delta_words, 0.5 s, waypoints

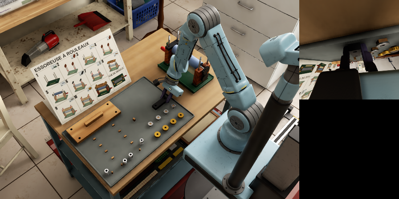R 73 1147 934, -36 87 -34, 69 0 -72, 25. Base. Camera 1168, 0 78 62, 100 0 0

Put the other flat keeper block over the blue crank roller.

R right 6 up 163 away 4 tipaway 0 close 25
